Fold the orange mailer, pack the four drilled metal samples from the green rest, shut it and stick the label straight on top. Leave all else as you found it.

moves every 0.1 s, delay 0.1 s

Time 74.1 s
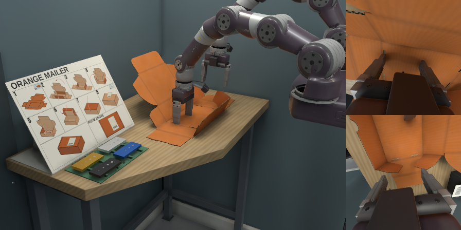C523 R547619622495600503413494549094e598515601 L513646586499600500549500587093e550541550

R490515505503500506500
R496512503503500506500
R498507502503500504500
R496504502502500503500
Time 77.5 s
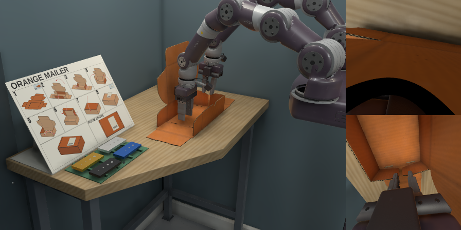C523 R541630623494600503413493549026e591524602 L516641578498600502550499587038e551533547

L489498454505500500471
L490499454505500500490
L496499453505500500500
L503500454505500500500
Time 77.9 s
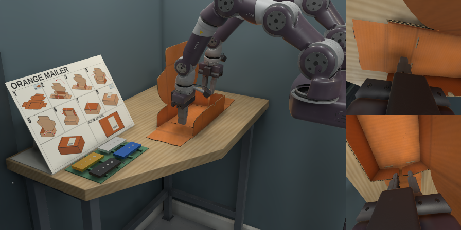C523 R541630623494600503413493549026e591524602 L512640559498599510550492586000e546525535

L511500456505500501500
L518501460505500501500
L526502470505500500500
L532502484505500500500
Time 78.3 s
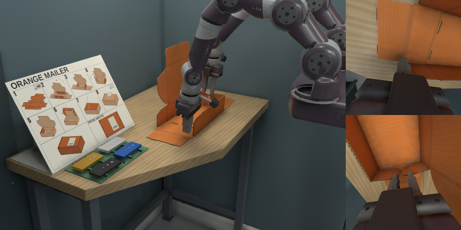C523 R541630623494600504413493549026e591524602 L517640541496598518550486586000e546520521

L531502505
L524502521
L505501524
L487501521
